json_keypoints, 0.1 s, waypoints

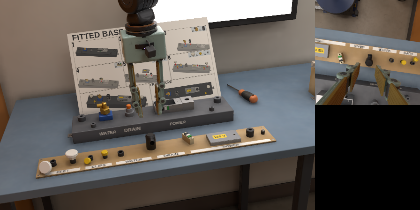R 487 -644 152, -1 0 -100, 100 0 -1, 46. Base. Camera 604 395 677, -12 -89 -45, -98 17 -6
{"arm": {"points": [488.4, -644.0, 272.4, 453.6, -644.4, 152.8, 519.8, -644.1, 151.9]}, "base": [0.0, 0.0, 0.000]}

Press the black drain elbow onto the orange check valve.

{"arm": {"points": [491.9, -641.4, 215.3, 459.1, -642.0, 95.2, 525.4, -641.2, 95.4]}, "base": [0.3, 0.0, 0.000]}
